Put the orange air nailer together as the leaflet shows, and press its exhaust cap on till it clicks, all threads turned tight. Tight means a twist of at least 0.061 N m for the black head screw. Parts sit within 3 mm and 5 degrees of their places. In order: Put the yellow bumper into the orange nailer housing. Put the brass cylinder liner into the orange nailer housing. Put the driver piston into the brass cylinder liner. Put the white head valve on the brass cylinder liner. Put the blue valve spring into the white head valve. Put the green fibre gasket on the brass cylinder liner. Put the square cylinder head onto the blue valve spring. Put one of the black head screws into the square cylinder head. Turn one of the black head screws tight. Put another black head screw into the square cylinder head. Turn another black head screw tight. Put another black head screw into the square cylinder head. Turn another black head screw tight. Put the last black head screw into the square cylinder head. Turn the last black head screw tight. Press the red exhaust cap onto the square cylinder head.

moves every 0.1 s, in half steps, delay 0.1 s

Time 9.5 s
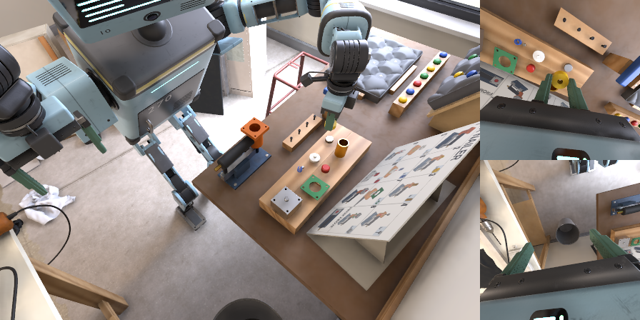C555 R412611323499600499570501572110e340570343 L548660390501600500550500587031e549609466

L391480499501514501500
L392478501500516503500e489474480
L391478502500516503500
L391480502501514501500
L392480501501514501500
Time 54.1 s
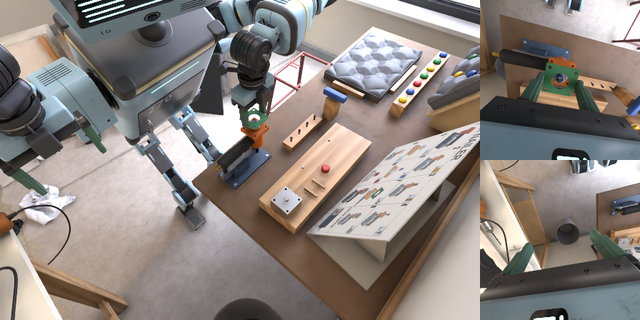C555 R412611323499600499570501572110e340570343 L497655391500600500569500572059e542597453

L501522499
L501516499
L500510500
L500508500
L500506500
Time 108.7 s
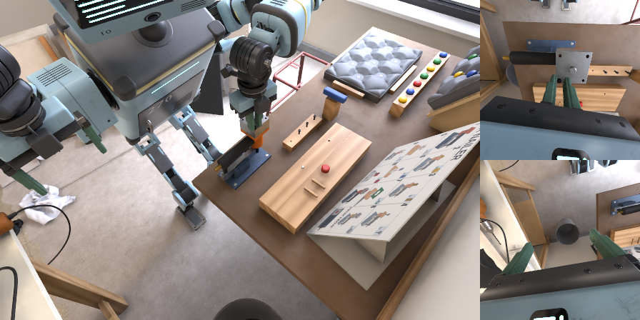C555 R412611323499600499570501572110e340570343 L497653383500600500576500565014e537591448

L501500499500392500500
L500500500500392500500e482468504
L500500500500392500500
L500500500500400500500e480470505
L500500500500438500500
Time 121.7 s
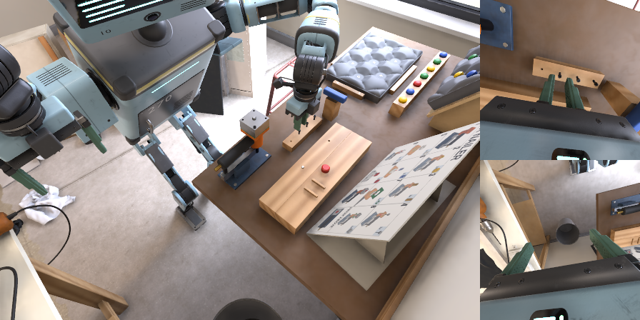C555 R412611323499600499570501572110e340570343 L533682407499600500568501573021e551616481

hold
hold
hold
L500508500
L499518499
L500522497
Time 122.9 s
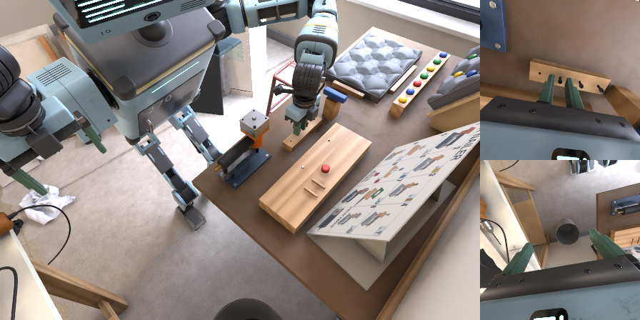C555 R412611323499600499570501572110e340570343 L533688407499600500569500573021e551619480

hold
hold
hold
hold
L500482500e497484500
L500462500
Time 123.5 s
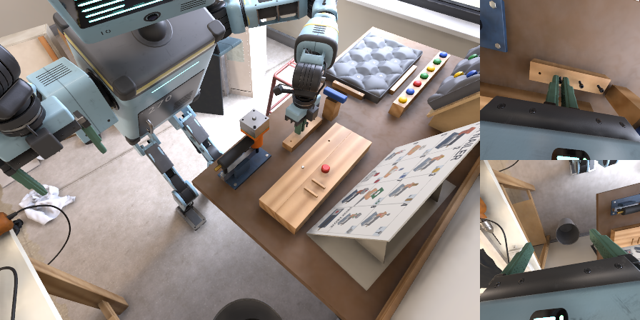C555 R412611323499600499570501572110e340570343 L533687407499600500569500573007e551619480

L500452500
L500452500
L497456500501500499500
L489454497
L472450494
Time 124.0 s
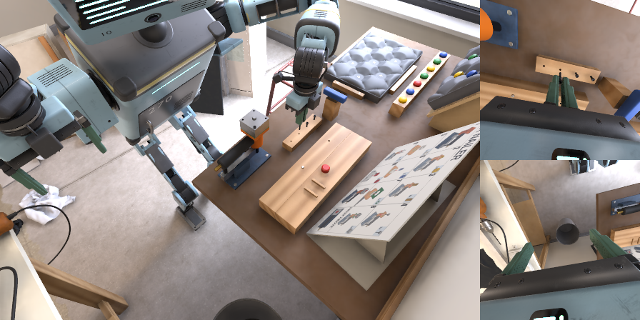C555 R412611323499600499570501572110e340571343 L532675407500600500569500573007e550613481

L459440489e493462484
L449434488
L442428486
L441430488
L441428488
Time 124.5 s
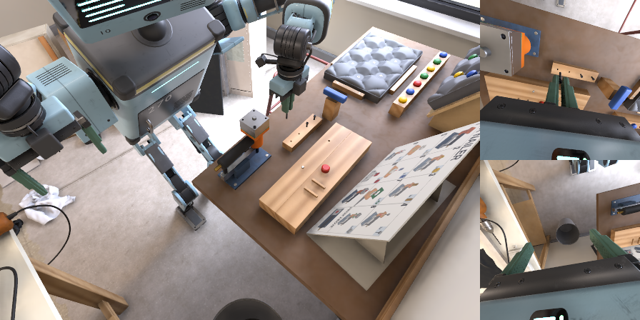C555 R412611323499600499570501572110e340570343 L520658404500600500569500573007e548604476

L441428488e479452470
L439428486e475448468
L438432485
L439444486e481470460
L451478489e494498462
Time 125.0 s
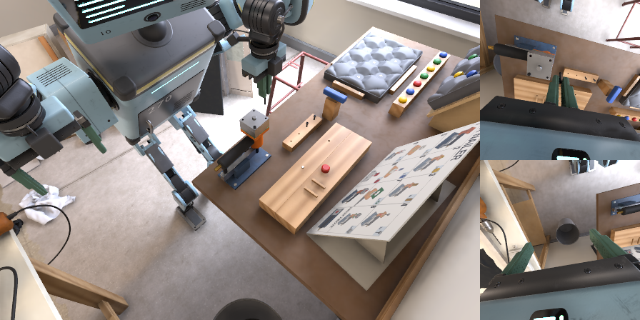C555 R412611323499600499570501572110e340570343 L503638401501600500569500573007e542591467

L465510492
L483520497
L496514499
L500508500
L500504500
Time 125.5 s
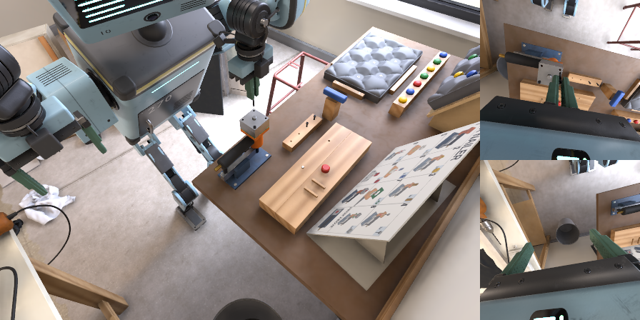C555 R412611323499600499570501572110e340570343 L497640399500600500569500573007e541591461

hold
hold
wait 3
L500510500
L500520500
L500518500
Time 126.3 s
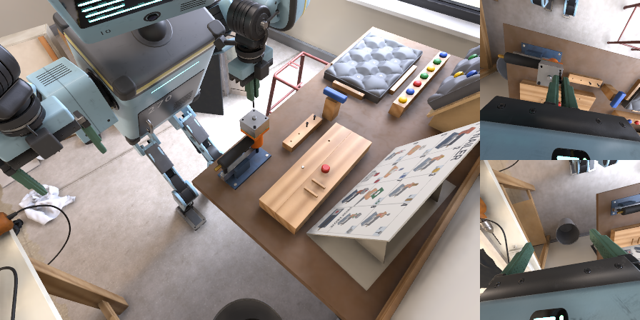C555 R412611323499600499570501572110e340570343 L497642399500600500569500573007e542592461

L500510500
L500508500
L500508500
hold
L500502500
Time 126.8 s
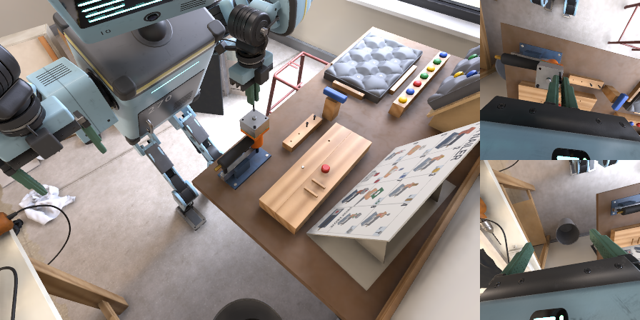C555 R412611323499600499570501572110e340570343 L497644399500600500569500573007e542593461

hold
hold
L500514500
L500528500
L500532500
L500530500
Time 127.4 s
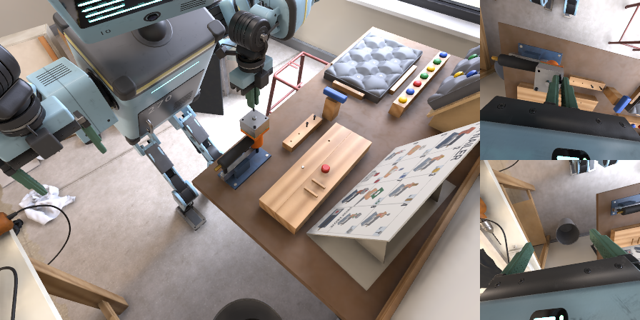C555 R412611323499600499570501572110e340570343 L497648399500600500569500573007e543595460

L499522501
L500512500
L500506500
L500506500
L500504500
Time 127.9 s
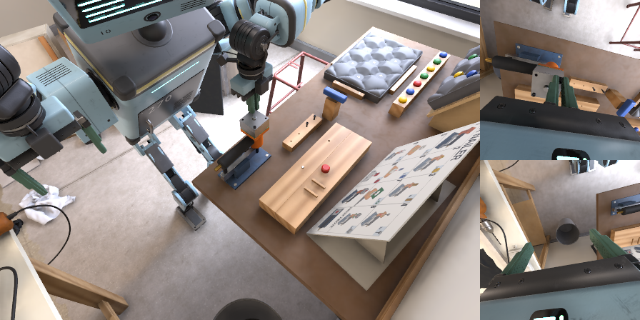C555 R412611323499600499570501572110e340570343 L497653399500600500569500573007e544597459

hold
hold
L500504500500546500500
L500504500500592500500e506518494
L499504501500610503500
L499504501499612501500
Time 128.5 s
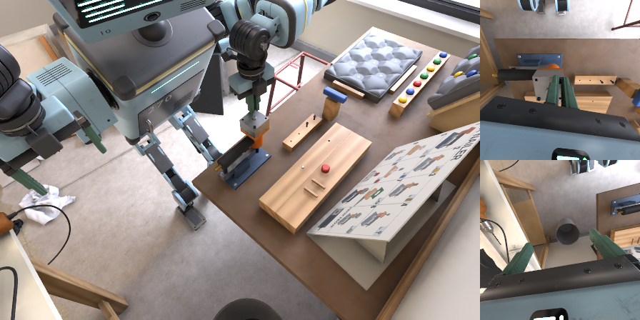C555 R412611323499600499570501572110e340570343 L497653399500600500588500547007e544599459

L499504501500612500500e506524492
L499504501500614500500
L499504501500614500500
L497504500500612500500e506524492
L497504500501612501500
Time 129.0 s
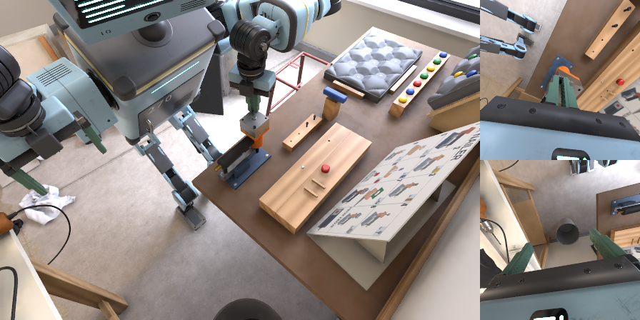C555 R412611323499600499570501572110e340570343 L497653399500600500585499447007e546607457

L497504500500612503500
L497502500499614501500e504522496
L497502500499614501500
L497502500500612500500
L497502500499612501500e502520493
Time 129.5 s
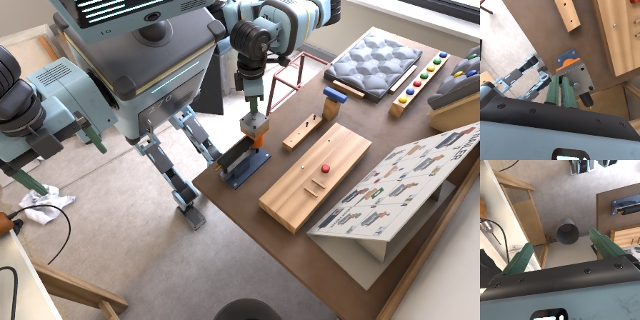C555 R412611323499600499570501572110e340570343 L497653399500600500497500400007e547612455

L497500500499612501500
L497500500499612501500
L497498500499612501500
L497498500499614501500e500522492
L499498501499614501500
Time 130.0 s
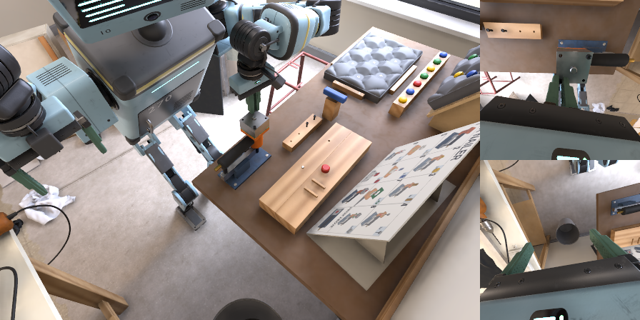C555 R412611323499600499570501572110e340570343 L497653399500600500413500452007e547619453

L499496501499604501500
L499496501500564500500e499504496
L499496501500524500500
hold
hold
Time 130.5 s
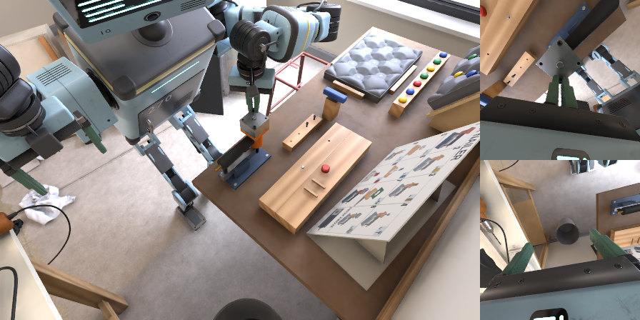C555 R412611323499600499570501572110e340570343 L497653399500600500402500521007e547622451

L499496501500498500510
L499496501500498500507
hold
hold
L500500500501494501500
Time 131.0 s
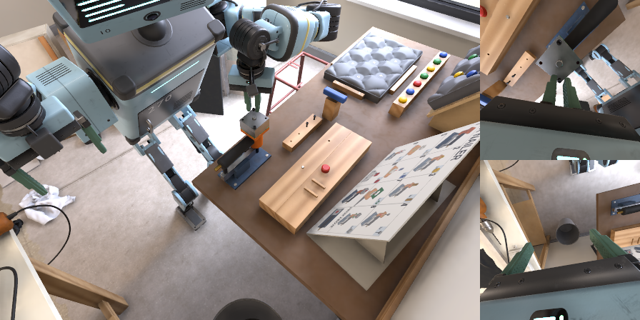C555 R412611323499600499570501572110e340570343 L497652399500600500402500521014e547622451

L500502500501456501500e501480510
L500502500500414500500
L501502501501396499500
L501502501501394499500e500482506
L500500500500394500500
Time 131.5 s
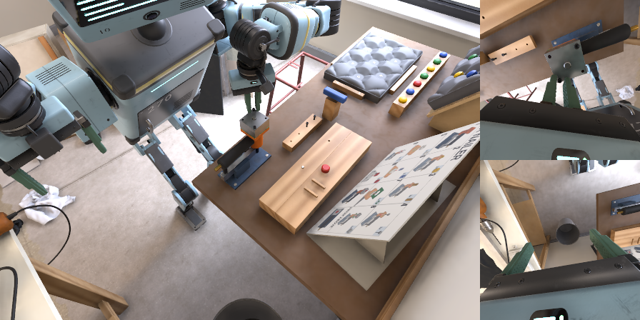C555 R412611323499600499570501572110e340570343 L497653399500600500405500469014e548618453

L500500500500392500500e500478511
L500500500501392499500
L500500500501392499500e497472508
L500500500500394500500
L500500500500394500500
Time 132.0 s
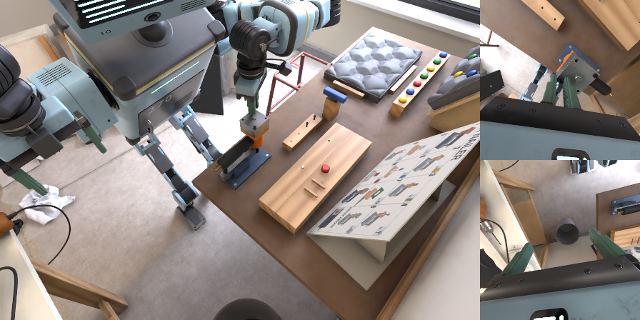C555 R412611323499600499570501572110e340570343 L497653399500600500476500403014e547612455

L500500500501392501500
L500500500503392500500e497476508
L500500500501392499500
L500500500501394499500
L500500500500394500500e494476508
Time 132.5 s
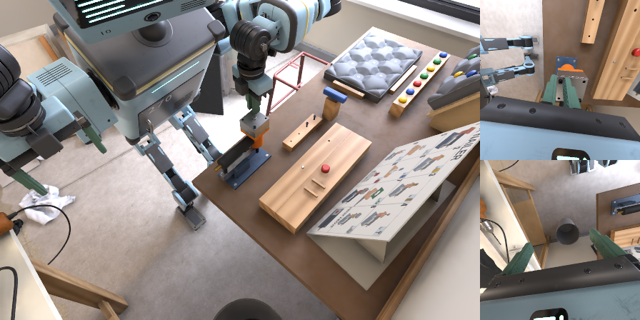C555 R412611323499600499570501572110e340570343 L497653399500600500569500428014e546606457

L501500499500392500500
L500500500500392500500
L500500500500392500500e491472508
L500500500500394500500
L500498500501394499500
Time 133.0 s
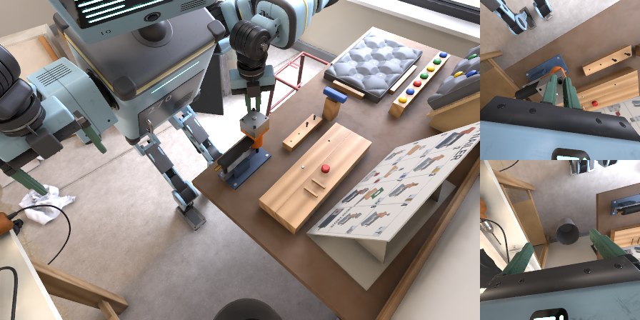C555 R412611323499600499570501572110e340570343 L497653399500600500598500520014e544599459

L501500501503392500500e490472507
L500500500500392500500
L500500500500392500500
L500500500500394500500e487472507
L500500500500394500500
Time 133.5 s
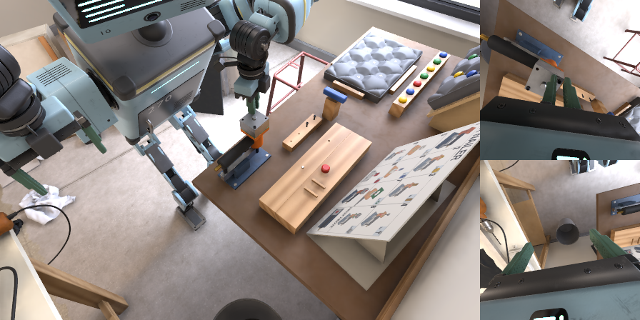C555 R412611323499600499570501572110e340570343 L497653399500600500536500593014e542592461

L500500500501400499500
L500500500500438500500
L500500500500478500500
hold
L500498500500500500486
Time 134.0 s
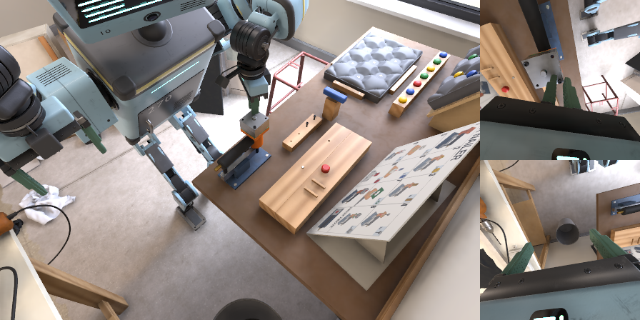C555 R412611323499600499570501572110e340570343 L497653399500600500469500595014e539587462

hold
L500500500
hold
L499500501500508500500
L499500501500546500500e516532493
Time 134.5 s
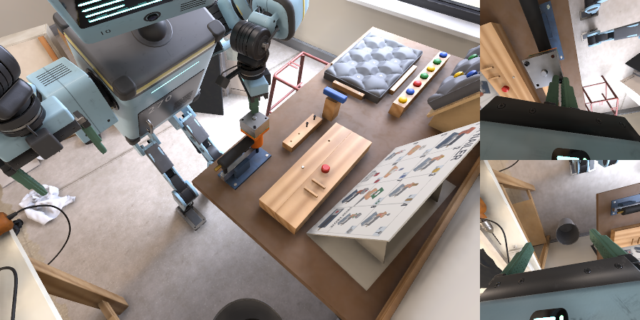C555 R412611323499600499570501572110e340570343 L497653399500600500469500595007e539587462

L499500501500588500500
L499500501499606501500
L499500501499610501500e511528495
L499500501500610500500
L499500501500610500500
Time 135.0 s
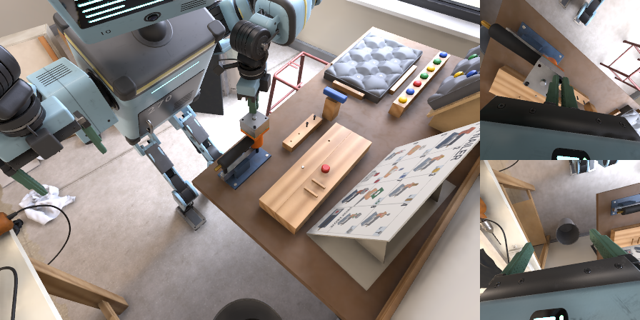C555 R412611323499600499570501572110e340570343 L497653399500600499541500591007e543596460

L500500503501610501500e510526496
L500500503501610501500
L500500503500608500500e506520494
L500500503500606500500e503510497
L500500503500608500500
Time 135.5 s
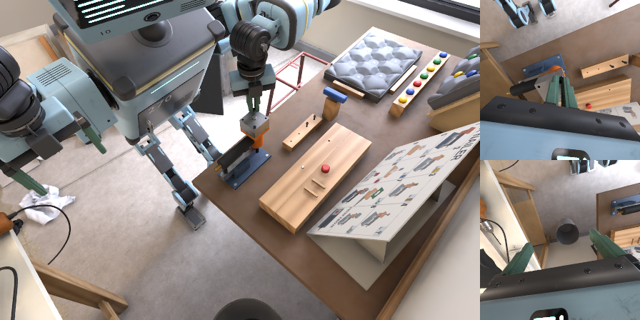C555 R412611323499600499570501572110e340570343 L497653399500600500599500512007e545602458

L500498503500608500500e506522494
L500498503500610500500
L500498503500610500500e504522493
L500498503500610500500
L500498503500610500500e503518494
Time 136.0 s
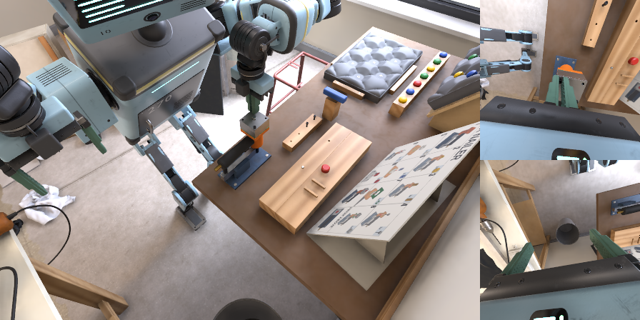C555 R412611323499600499570501572110e340570343 L497653399500600500563500422007e547608457

L500498503499610501500
L500498503499610501500
L500498503500610500500e500516492
L500498503500610500500
L499498501500610500500
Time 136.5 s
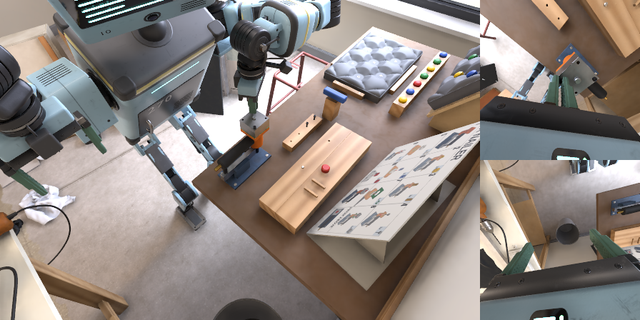C555 R412611323499600499570501572110e340570343 L497653399500600500466500406007e547614455

L499498501500610500500e502518490
L499498501499610501500
L499498501499610501500
L499498501499610501500e500518494
L499498501499606501500
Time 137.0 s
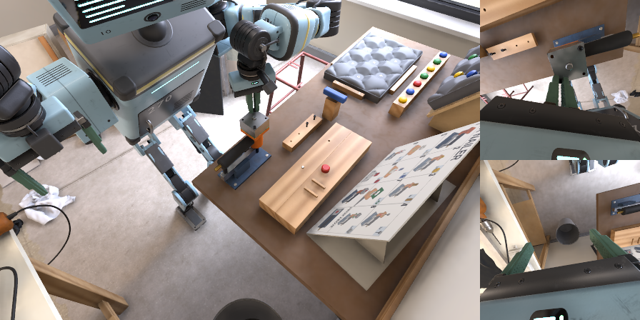C555 R412611323499600499570501572110e340570343 L497653399500600500402500481007e548620453

L499498501500568500500
L499498501500526500500
hold
hold
L499498501500500500510
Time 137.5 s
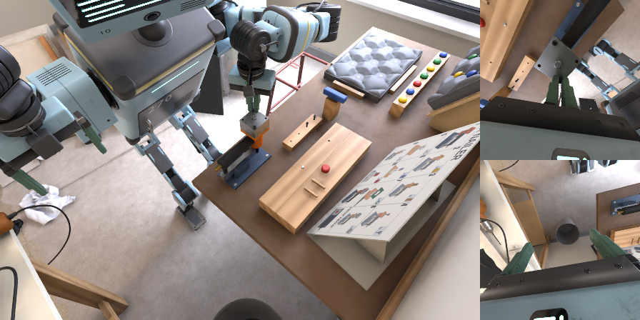C555 R412611323499600499570501572110e340570343 L497653399500600500405500532007e548622452

L499498501500500500507
hold
hold
L499500499501494501500
L499500499501460501500e501476510
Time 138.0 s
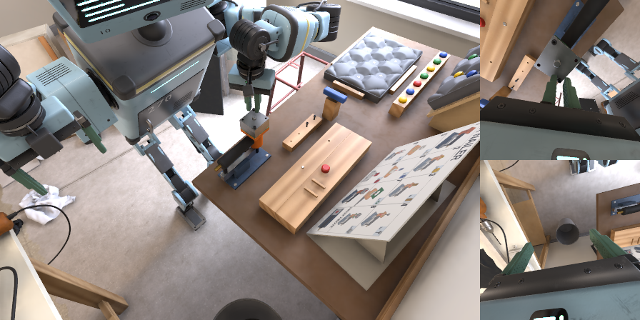C555 R412611323499600499570501572110e340570343 L497653400500600500405500532014e547622452

L500500500500418500500
L501500501501396499500
L501502501501392499500
Re500502500 L501500499500394500500e498476510
L500500500500394500500
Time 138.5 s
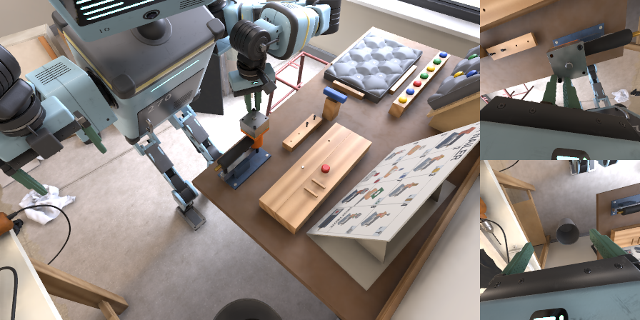C555 R412611323499600499570501572110e340570343 L497653399500600500408500462014e547617453

L500498500501392499500
L500498500501392499500e496476504
L500500500500392500500
L500500500500394500500e496478507
L500500500500394500500
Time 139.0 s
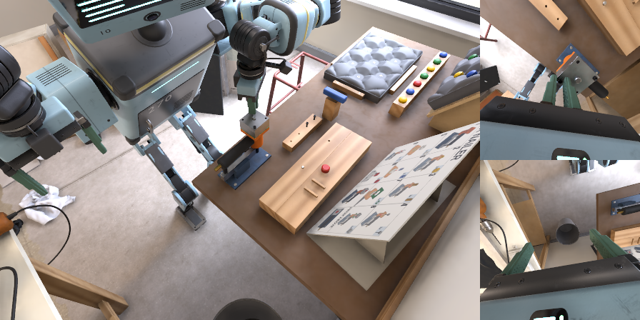C555 R412611323499600499570501572110e340570343 L497653399500600500483500401014e547611456

L500500500503392500500e497476508
L500500500501392501500
L500500500500394500500
L500500500501392499500e494472508
L500500500501392499500
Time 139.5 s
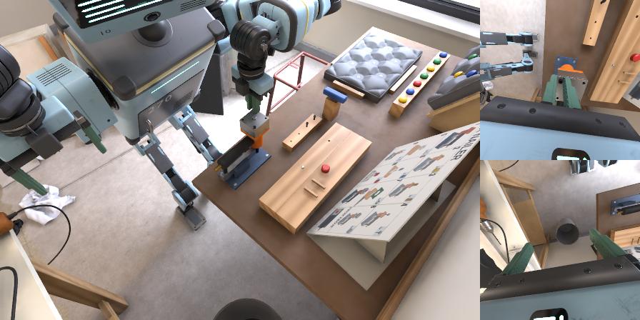C555 R412611323499600499570501572110e340570343 L497653399500600500574500433014e546605458

L500500500500394500500
L500500500500394500500e494478508
L501500501501392499500
L500498500500392500500e489472505
L500498500500394500500
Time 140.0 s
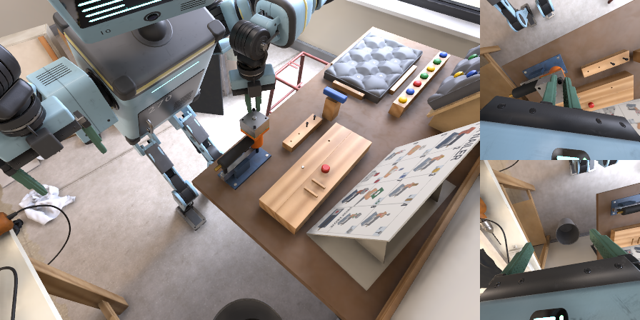C555 R412611323499600499570501572110e340570343 L497653399500600500596500527014e544598459

L500500500500394500500e489472508
L500502500500392500500
L500500500500392500500
L500500500500394500500e486470505
L501500499500398500500
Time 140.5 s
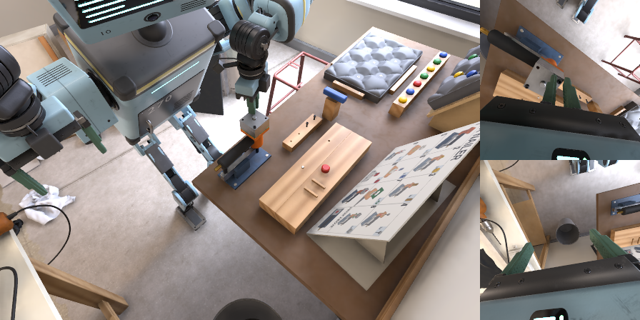C555 R412611323499600499570501572110e340570343 L497653399500600500529500596014e541591461

L500498500500434500500
L500500500500474500500
hold
L500500500500500500486
hold
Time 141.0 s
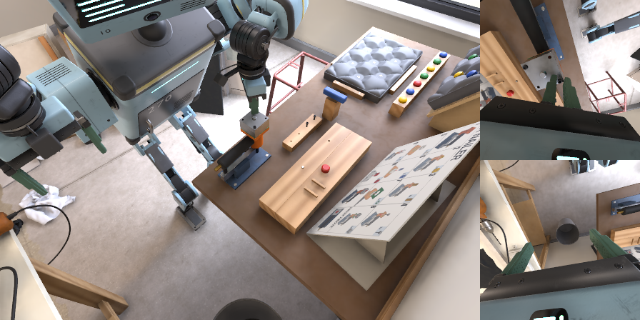C555 R412611323499600499570501572110e340570343 L497653399500600500479500598014e539587462

hold
hold
L500500503501506501500
L499500501501542501500e516530493
L499500501500582500500
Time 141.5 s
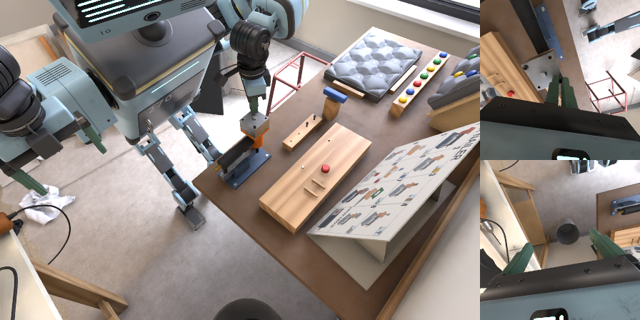C555 R412611323499600499570501572110e340570343 L497653399500600500481500598007e539587462

L499500501500604500500
L499500501500608500500
L500500503500608500500e511530495
L500500503500608503500
L500500503501608501500e509524495
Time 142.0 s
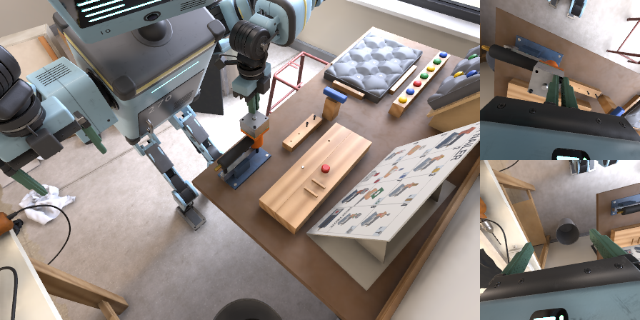C555 R412611323499600499570501572110e340570343 L497653399501600500565500576007e544597460

L500500503500608500500
L500500503500608500500
L500500503500608500500e503512497
L500500503500608500500
L500500503500608500500e504516496
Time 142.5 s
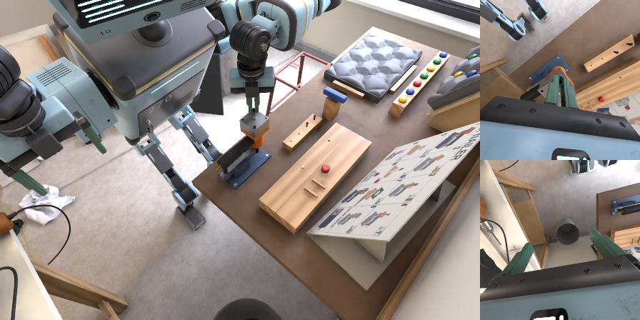C555 R412611323499600499570501572110e340570343 L497653399500600500599500486007e545603458

L500500503501608501500
L500498503500610500500e503520492
L500498503499610501500
L500498503499608501500e502520493
L500498503500608500500
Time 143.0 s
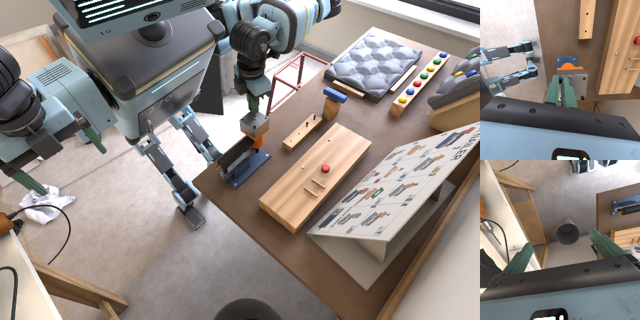C555 R412611323499600499570501572110e340570343 L497653399500600500541500409007e547608457

L500498503500608500500
L499498501500608500500e503522492
L499498501500608500500
L499498501499608501500e501516496
L499498501499608501500
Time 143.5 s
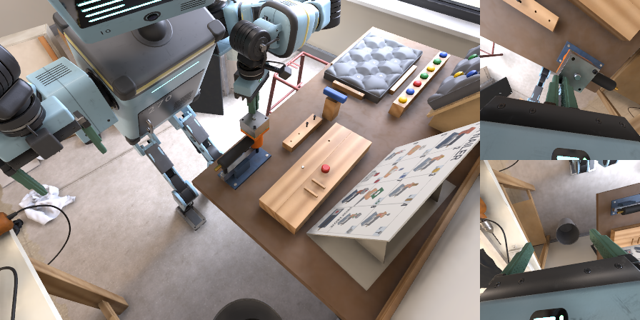C555 R412611323499600499570501572110e340570343 L497653399500600500445500417007e547614454

L499498501499608501500
L499498501499608501500e500508497
L499498501499608501500
L499498501499604501500e501512499
L499498501500568500500
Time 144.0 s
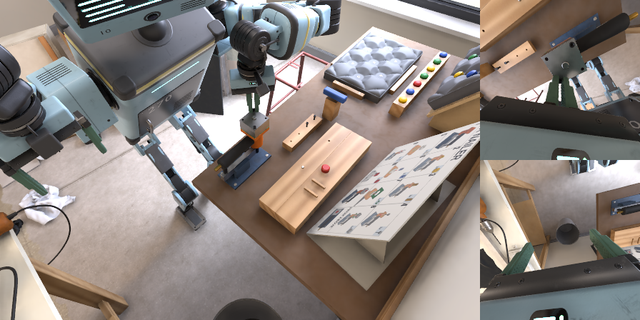C555 R412611323499600499570501572110e340570343 L497653399500600500400500502007e548618453

L499498501500526500500
hold
hold
L499498501501498501510
L499498501501498501507
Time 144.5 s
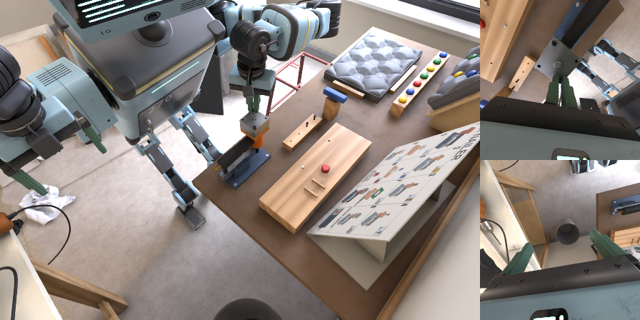C555 R412611323499600499570501572110e340570343 L497653399500600500405500532007e548619453

L500498500500494500500
Re499500501 L500500500500460500500e498466513
L500502500500418500500
L500500500500396500500e497464514
L500500500501392499500
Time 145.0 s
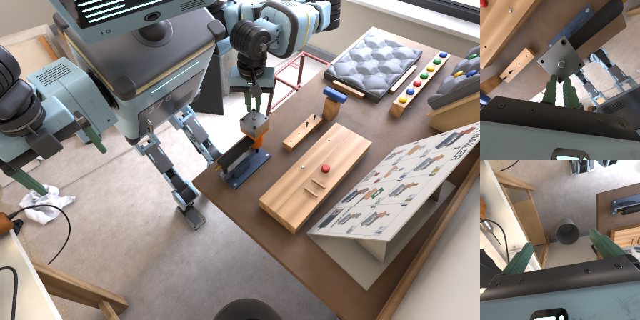C555 R412611323499600499570501572110e340570343 L497653399500600500400500492014e547613455

L500498500501392499500
L500500500500394500500
L500500500500394500500e497478508
L500500500500392500500
L500498500500392500500e494474508
